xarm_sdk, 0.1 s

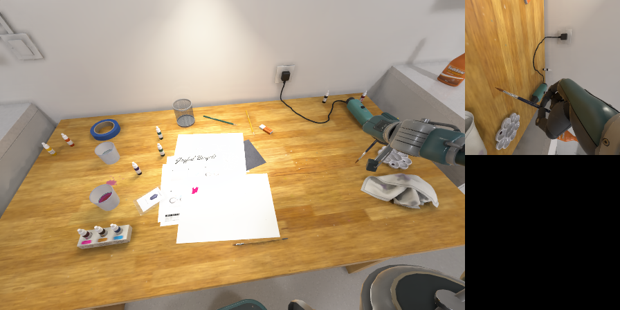R 435 -627 137, 11 -71 -70, 99 17 -2, 0, tips 18 36 106, 19 53 109, 7 44 64, -11 42 58, -22 41 52. Base. Head -17 50. Camera 125 -29 615, 62 -18 -77, -29 -96 0
arm.set_servo_cartesian([435.4, -627.3, 137.4, -178.2, 45.9, 101.1])
arm.set_gripper_position(0)
arm.move_thumb(17.8, 36.5, 106.3)
arm.move_index(19.2, 53.1, 108.6)
arm.move_middle(6.8, 44.3, 64.1)
arm.move_ring(-10.5, 42.4, 57.6)
arm.move_little(-21.8, 41.1, 52.1)
base.move(0.0, 0.0, 0.0)
head.move(-17.0, 49.9)

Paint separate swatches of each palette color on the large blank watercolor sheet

arm.set_servo_cartesian([449.1, -570.1, 134.4, -178.0, 44.1, 104.8])
arm.set_gripper_position(1)
arm.move_thumb(18.4, 40.0, 104.1)
arm.move_index(19.3, 50.0, 106.9)
arm.move_middle(6.8, 43.9, 64.3)
arm.move_ring(-10.7, 42.6, 57.6)
arm.move_little(-21.3, 40.9, 52.1)
base.move(-0.1, -0.2, 0.0)
